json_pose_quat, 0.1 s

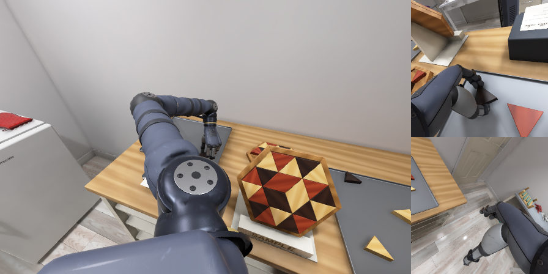R 598 -216 341, 0 0 -100, 100 0 0, 96, tips 15 -12 123, 21 106 124, 4 106 125, -13 107 122, -28 104 102. L 155 600 22, -25 -5 -97, -19 98 0, 44, tips 15 -17 125, 24 -74 126, 6 -76 125, -9 -40 65, -21 -39 59. Base. Head 80 37. Camera 66 85 527, 14 78 -61, 98 -18 0
{"right": {"position": [0.598, -0.216, 0.341], "rotation": [0.000, -0.707, -0.707, 0.000], "gripper": 0.096, "thumb": [0.015, -0.012, 0.123], "index": [0.021, 0.106, 0.124], "middle": [0.004, 0.106, 0.125], "ring": [-0.013, 0.107, 0.122], "little": [-0.028, 0.104, 0.102]}, "left": {"position": [0.155, 0.600, 0.022], "rotation": [0.128, 0.093, -0.987, 0.011], "gripper": 0.044, "thumb": [0.015, -0.017, 0.125], "index": [0.024, -0.074, 0.126], "middle": [0.006, -0.076, 0.125], "ring": [-0.009, -0.040, 0.065], "little": [-0.021, -0.039, 0.059]}, "base": [0.000, 0.000, 0.000], "head": [1.391, 0.650]}

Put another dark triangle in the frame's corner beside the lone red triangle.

{"left": {"position": [0.156, 0.601, 0.022], "gripper": 0.037, "thumb": [0.015, -0.020, 0.125], "index": [0.024, -0.072, 0.126], "middle": [0.006, -0.072, 0.125]}, "base": [0.000, 0.000, 0.001], "head": [1.390, 0.649]}
